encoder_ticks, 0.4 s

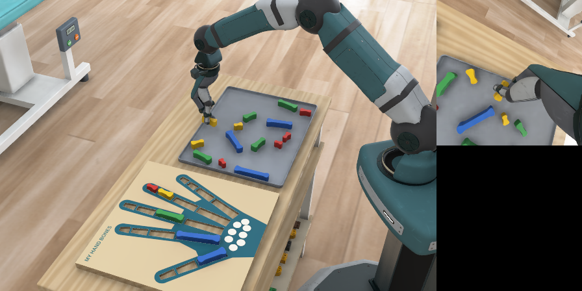R joints 52 47 77 55 5, 418 -427 51, -33 50 -80, 44 -67 -60, 0, tips 45 47 119, 20 46 120, 5 41 64. Torso joints 530. Base. Camera 727 819 1001, -19 -75 -64, -97 25 0
2638,2586,2928,2676,2106,0,45,47,119,20,46,120,5,41,64,530,0,0,2048

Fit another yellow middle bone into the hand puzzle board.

2630,2576,2932,2683,2114,0,43,50,118,20,45,120,5,40,65,530,0,0,2048
